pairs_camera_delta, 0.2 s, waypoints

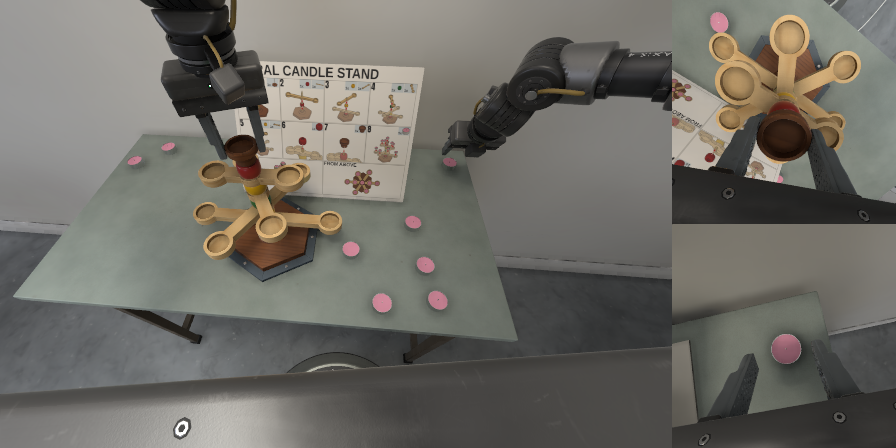R 324 -194 693, 4 8 100, 100 7 -4, 55. L -148 -121 405, 0 57 82, -96 24 -17, 49. Base. Head -4 55. Camera 1269, 0 -57 -82

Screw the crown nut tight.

R: position x=+0 y=+0 z=-1 | L: position x=+0 y=+0 z=+0 rotation rx=+0.0 ry=+3.6 rz=+5.2 grip=+15 | base forward=+0 left=+0 turn_left=+0.0 | head pan=+0.2 tilt=-0.1
